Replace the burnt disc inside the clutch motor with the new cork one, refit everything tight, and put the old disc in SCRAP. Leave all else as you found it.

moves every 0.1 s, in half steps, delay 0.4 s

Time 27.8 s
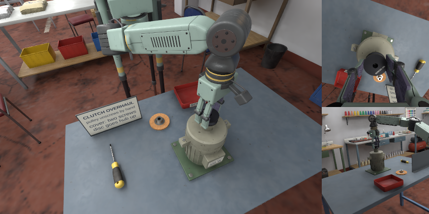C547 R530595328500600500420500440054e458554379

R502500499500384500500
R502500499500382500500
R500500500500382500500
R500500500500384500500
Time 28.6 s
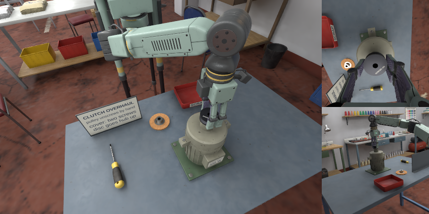C547 R530595328500600500532500405054e458558377

R500500500500386500500
R500498500500384500500
R500496500500388500500
R500494500500418500500
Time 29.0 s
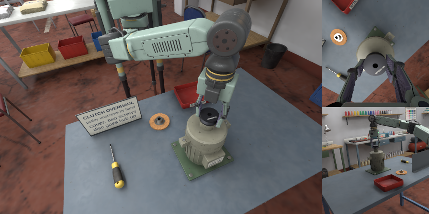C547 R530595328500600500592500460054e459560376

R500494500500452500500
R500494500500478500500
R500496500500492500500
hold
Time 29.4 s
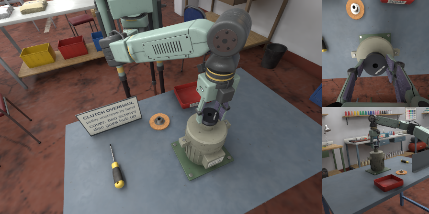C547 R530594328500600500592500540054e459562376

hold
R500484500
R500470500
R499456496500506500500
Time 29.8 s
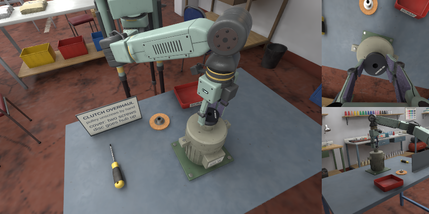C547 R530594328500600500580500559054e459562376

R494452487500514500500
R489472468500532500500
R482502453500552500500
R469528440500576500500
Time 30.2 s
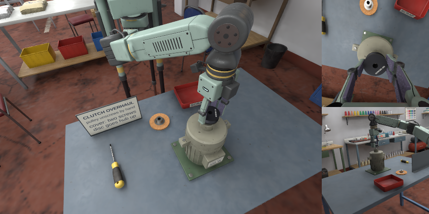C547 R530591327500600500580500559054e460560376

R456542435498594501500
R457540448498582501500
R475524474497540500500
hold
